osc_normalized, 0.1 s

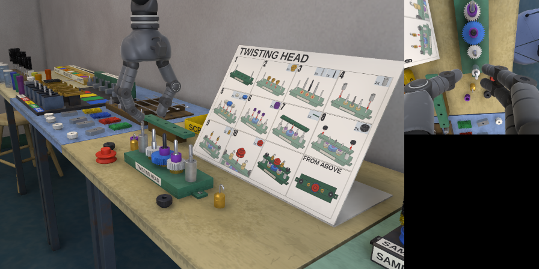R 604 110 126, 0 -1 -100, -100 0 0, 35, tips 0 -30 176, 15 28 178, -15 28 178. Base. Camera 316 -657 334, 46 83 -31, 87 -48 0

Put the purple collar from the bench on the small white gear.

[0.013, 0.144, -0.009, 0.006, 0.000, 0.030, 0.54, 0.000, 0.000, 0.000, 0.000, 0.000, 0.000, 0.000, 0.000, 0.000, 0.000, 0.000, 0.000]
